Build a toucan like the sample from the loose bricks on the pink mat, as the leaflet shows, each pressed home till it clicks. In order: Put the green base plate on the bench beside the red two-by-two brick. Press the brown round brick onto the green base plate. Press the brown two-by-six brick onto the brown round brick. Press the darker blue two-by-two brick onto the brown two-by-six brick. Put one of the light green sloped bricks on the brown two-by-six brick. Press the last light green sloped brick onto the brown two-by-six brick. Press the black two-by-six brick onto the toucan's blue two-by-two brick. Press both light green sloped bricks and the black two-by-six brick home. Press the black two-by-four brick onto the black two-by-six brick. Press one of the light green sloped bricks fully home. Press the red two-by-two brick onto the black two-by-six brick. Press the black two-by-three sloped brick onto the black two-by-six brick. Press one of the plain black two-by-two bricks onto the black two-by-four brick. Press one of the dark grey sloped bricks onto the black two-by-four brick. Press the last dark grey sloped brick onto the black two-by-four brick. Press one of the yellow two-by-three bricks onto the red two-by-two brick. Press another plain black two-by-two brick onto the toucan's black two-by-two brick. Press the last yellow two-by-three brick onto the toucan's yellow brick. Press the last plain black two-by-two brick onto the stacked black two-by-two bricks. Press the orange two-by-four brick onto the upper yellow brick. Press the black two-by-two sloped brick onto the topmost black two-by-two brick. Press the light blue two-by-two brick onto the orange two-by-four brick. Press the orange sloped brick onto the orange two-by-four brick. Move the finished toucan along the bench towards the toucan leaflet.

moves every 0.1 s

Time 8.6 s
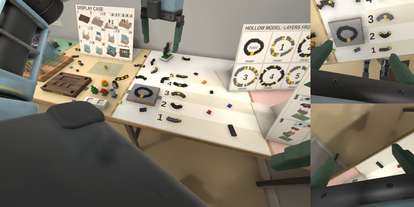C551 R559547248501600500420500560110e615506198 L505544348500600500580500440110e432508331 E536551

hold
R500498500e501504503 L500498500e501503502
R500493500e503510510 L500492500e502506505
R499486500e504510514 L500486500e504505506
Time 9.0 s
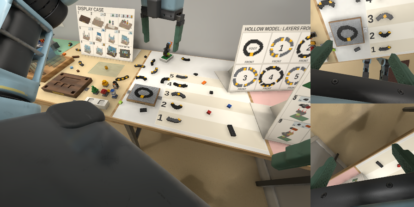C551 R559547248501600500420500560110e616510201 L505543348501600500580500440110e433511332 E536551

R499480500e502504514 L500479500e505500505
R500475499e500499513 L500474500501500500500e506495503
R500471499501500499500e498495512 L500470499e507491502
R500474500e498491509 L500474499e505488500
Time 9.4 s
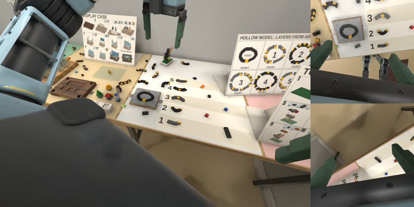C551 R560545250502600502420500560110e618520209 L507541350501600501580500440110e437519336 E536551

R500476500e497489506 L500476500e504486499
R500479500e497489504 L500479500e503487499
R499480500e497489503 L500480500500500500500e503487499
R500480500e497488502 L500479500e502485498
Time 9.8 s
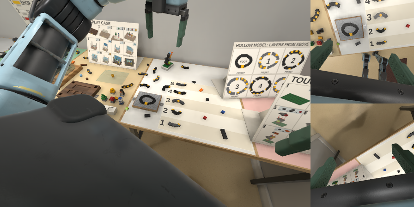C551 R562546253502600501420500560110e619525213 L509542353501600501580500440110e441523338 E536551

R500479500e496487502 L500478500e501481497
R500477500e495484500 L500476499e500477496
R499477500e495483498 L500477500e500477495
R500479500e495481495 L500479500e501479494
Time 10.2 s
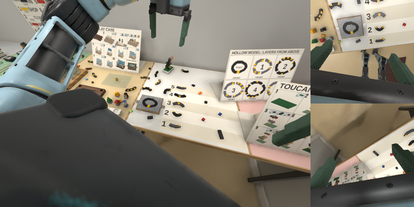C551 R565547257502600501420501560110e620530218 L512543357501600501580500440110e445525340 E536551

R500483500e496482493 L500484500e501482494
R501489501e496485490 L500491501e500485494
R501496501499500501500e498492493 L501499502499500500500e500492496
R501501501 L501503501
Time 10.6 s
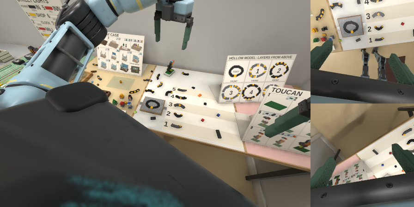C551 R569553262501600500420501560110e622532219 L516550362501600500580499440110e448527343 E536551

hold
L500496500501500500500
hold
hold
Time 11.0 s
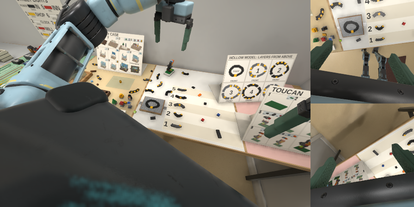C551 R569552262501600500420500560110e622532219 L515549362500600500580500440110e448528342 E536551

E490499
E464497
E431494
E402492
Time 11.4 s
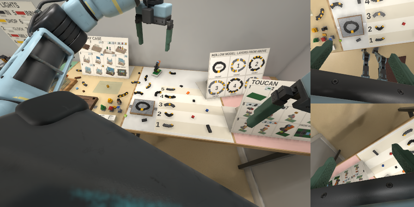C551 R562553273501600500411501545110e622533240 L492550362500600500589500455110e429528331 E526550

E389491
E395491
E421493
hold
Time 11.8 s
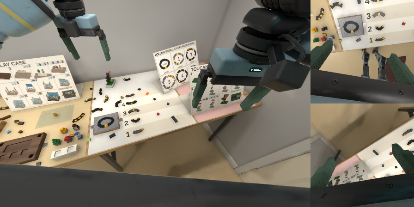C549 R541553293501600501400500507110e608533286 L442550349500600500600500493110e396529296 E504548

hold
hold
hold
hold
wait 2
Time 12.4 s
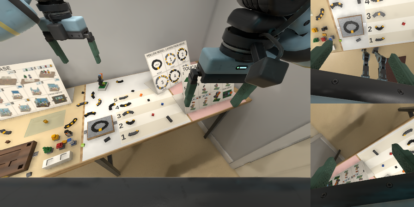C548 R536553296500600501400500500110e604533293 L434550345500600500600500499110e391529289 E500548

R505511503500500500460e510499494 L500512493500500500460e491500494
R510524507500500500460e521498487 L501525486500500500460e482500487
R515534510500500500460e527498482 L502536479500500500460e477500482
R518539511500500500460e528498479 L502541475500500500460e477504482
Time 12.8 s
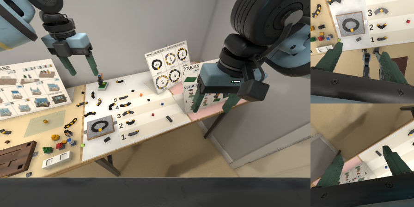C548 R541565299501600501400501500070e611533288 L434562338500600501600500499067e385528284 E500548

R520543512500500500460e525505481 L502545474499500499460e479513484
R520543512500500500467e521515485 L502545475500500499470e482518486
R519543512e518522487 L502545475e484519488
R519542512e515522488 L502544474e486518488
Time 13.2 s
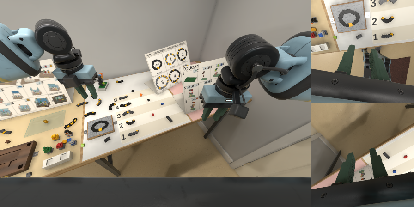C548 R550584304501600500400501500029e621538281 L435582327500600501600500500030e377535278 E500548

R519543512501500500500e515521487 L502545474
R519543512 L502545474
R518542512 L502544475
R518540512 L502542476
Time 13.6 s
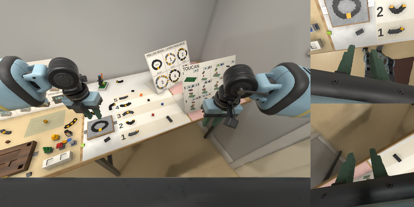C548 R558602309501600500400501500029e626547276 L436601316500600501600500500030e372543273 E500548

R514532509 L502534480
R510522506 L501523486
R505511503 L501511493
L500504498
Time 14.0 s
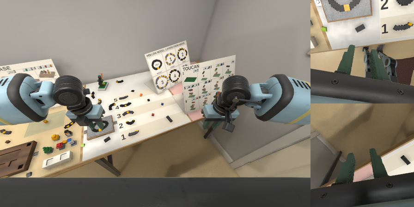C548 R561610311501600500400501500029e628552274 L437610311501600501600500500030e370548271 E500548

hold
hold
hold
B500502501
B499505502
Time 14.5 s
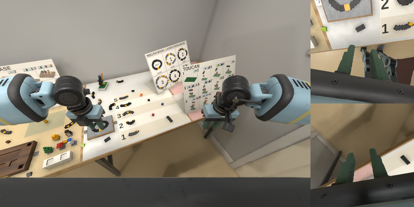C548 R561610311501600501400501500029e628552274 L436610311500600501600500500030e370548271 E500548

B498509503
B498513505
B498517507
B497520508
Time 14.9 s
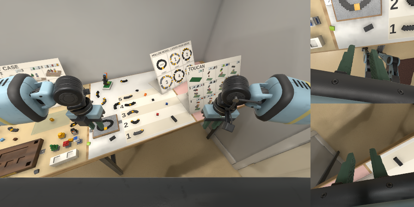C548 R561610311501600501400501500029e629552273 L436610311500600501600500500030e371548271 E500548

B496523509
B496526510
B496529511
B495532512
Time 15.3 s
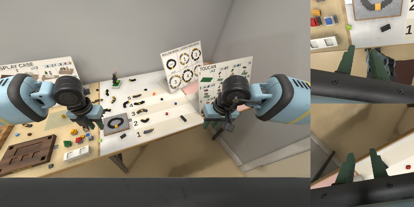C548 R561610311501600501400501500029e630552273 L436610311500600501600500500030e372548271 E500548

B495534513
B495535513
B494536514
B494538514
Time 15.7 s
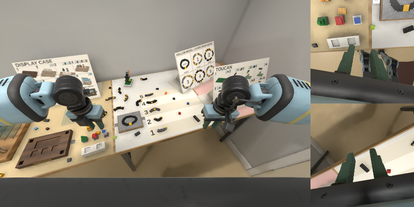C548 R561610311501600501400501500029e628552274 L437610311501600501600499500030e370548270 E500548

B494539515
B494539515
B494538515
B494537515
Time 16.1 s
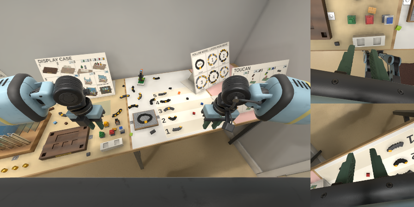C548 R561610311501600501400501500029e630552273 L437610311501600501600499500030e373548272 E500548

B494537514
B494536514
B495535513
B495533512
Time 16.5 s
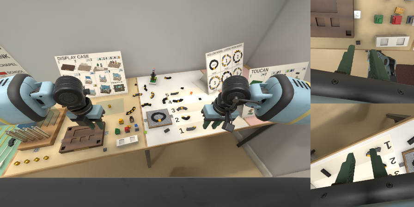C548 R562610311501600501400501500029e628552274 L437610311501600501600499500030e370548271 E500548

B495530511
B496527511
R501500500 B496524510
B497521508
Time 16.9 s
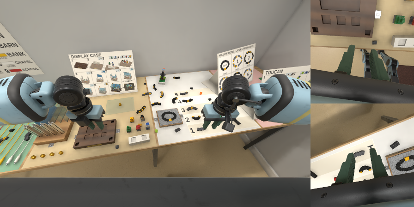C548 R562610311501600501400501500029e629552273 L437610311501600501600499500030e372548271 E500548

B497518507
B498515506
B498512504
B499508503
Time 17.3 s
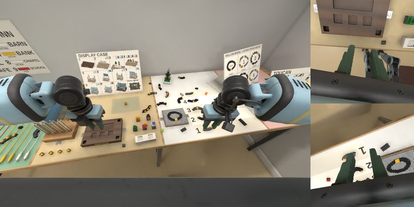C548 R562610311501600501400501500029e629552274 L437610311501600501600499500030e371548271 E500548

hold
B500502501
B500504501
B501508503
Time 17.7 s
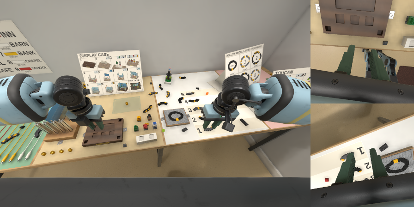C548 R561610311501600501400501500029e627552274 L436610311500600501600500500030e370548271 E500548

B501512505
B501516506
B501519507
B502522508
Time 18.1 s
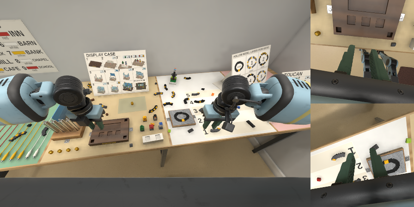C548 R561610311501600501400501500029e629552273 L436610311500600501600500500030e371548271 E500548

B502525510
B502528511
B502531512
B502533512
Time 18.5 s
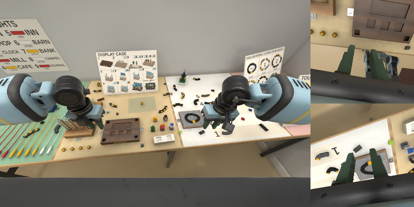C548 R561610311501600501400501500029e630552273 L436610311500600501600500500030e372548271 E500548

B502534513
B503536514
B503537514
B503538514
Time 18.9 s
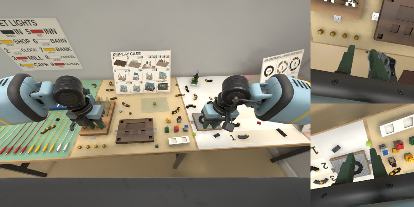C548 R561610311501600501400501500029e630552273 L437610311501600501600499500030e372548271 E500548

B502539515
B502539515
B502539515
B503538514
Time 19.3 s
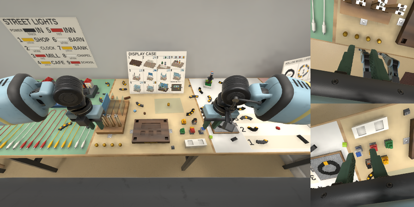C548 R561610311501600501400501500029e630552273 L437610311501600501600499500030e373548271 E500548

L500500500 B503537514
B503535514
B502533513
B502531512
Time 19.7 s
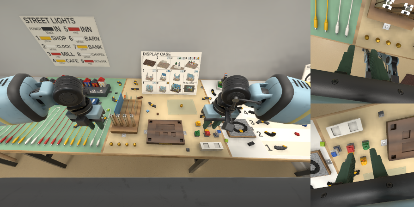C548 R562610311501600501400501500029e630552273 L437610310501600501600499500030e372548271 E500548

B502529511
B502527510
B502524509
B501521508
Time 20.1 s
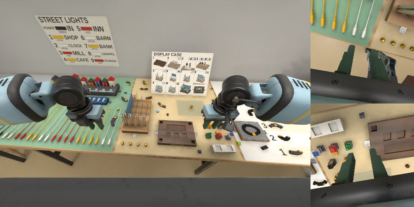C548 R562610311501600501400501500029e629552273 L437610311501600501600499500030e372548271 E500548

B501517507
B501513505
B501510504
B501506502
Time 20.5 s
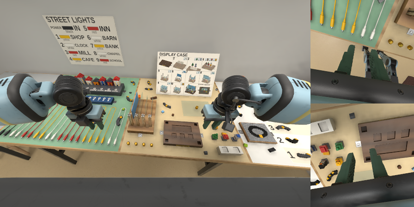C548 R561610311501600501400501500029e628552273 L437610311501600501600499500030e371548271 E500548

hold
hold
hold
R512491502500501500534
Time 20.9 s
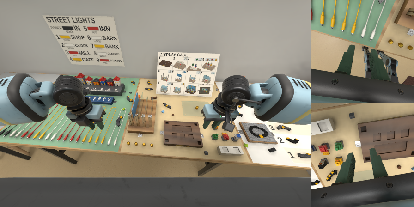C548 R562610311501600500400501500029e627552274 L436610310501600501600499500030e370548270 E500548

R523481505500502500500
R534474508500503500500
R540471509500504500500
R542469509500504500500
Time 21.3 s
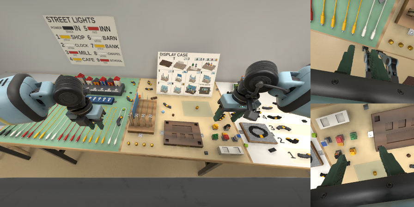C548 R577598315501600501400501505063e634548266 L436610311501600501600499500030e370548270 E500548

R541469509500504500500
R541469509500503500500
R541468509500503500500
R542468509500504500500
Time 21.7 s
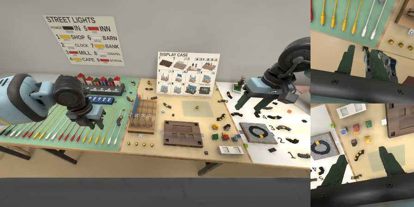C548 R595584318500600501401500510063e638544257 L437610311501600501600499500030e370548271 E500548

R542469509500504500500
R541469509500504499500e503488492
R541469509500504499500e501489496
R541468509500504499500
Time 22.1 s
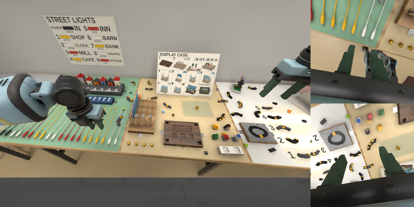C548 R613571322500600501401500516063e640540254 L437610311501600501600499500030e370548271 E500548

R541469509500504500500
R542469509500504500500
R542469509500503499500
R541469510500503499500e493480510
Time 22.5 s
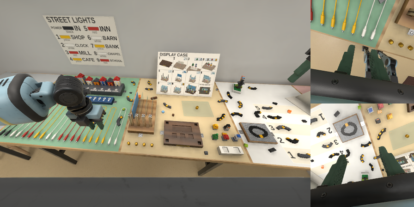C548 R631557326499600500402499521063e638536256 L436610311501600501600500500030e370548271 E500548

R539470510500504499500e492473507
R532475507e492476508
R523483504500502499500e494484506
R512491503e496491504
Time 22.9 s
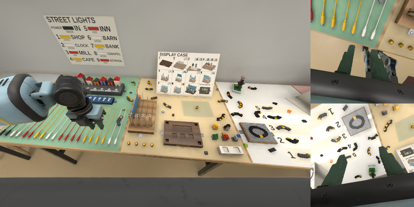C548 R643548328499600500403499525063e635527260 L437610311501600501600499500030e370548271 E500548

Re498497502
hold
hold
hold
hold
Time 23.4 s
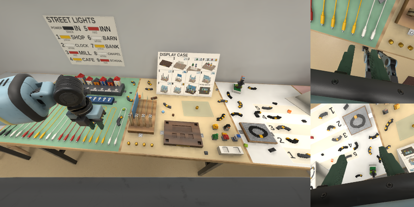C548 R644548329500600500403500525063e635526260 L437610311501600501600499500030e370548271 E500548

hold
B500499500
B500497500
B500494500
B501492499
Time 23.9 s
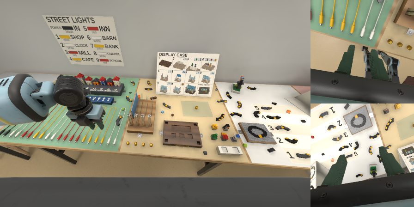C548 R644548329500600500403500525063e635526260 L437610311501600501600499500030e370548271 E500548

R501500500 B501491499
B501489499
B501487499
B501486499
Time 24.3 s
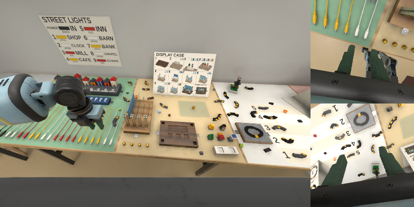C548 R644548329500600500403500525063e634526260 L437610311501600501600499500030e370548271 E500548

B501484499
B501482498
B501480498
B501479498
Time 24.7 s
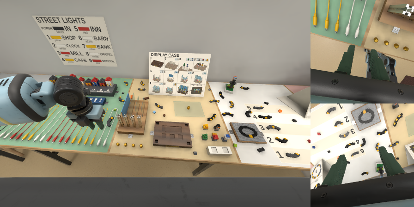C548 R644548329500600500403500525063e634526260 L437610311501600501600499500030e369548271 E500548

B501477498
B501476498
B501474498
B502473498
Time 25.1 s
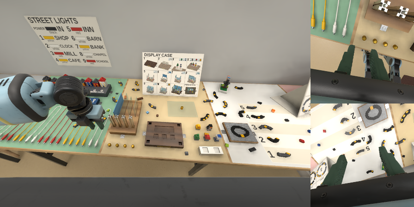C548 R644548329500600500403500525063e635526260 L437610311501600501600499500030e370548271 E500548

B502471498
B502470498
B502469497
B502468497
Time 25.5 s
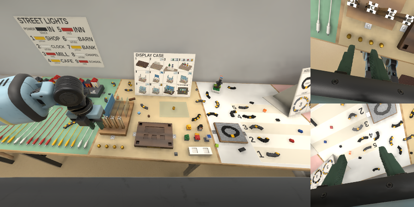C548 R644548329500600500403500525063e633526260 L437610311501600501600499500030e368548270 E500548

B502466497
B502465497
B502464497
B502464497
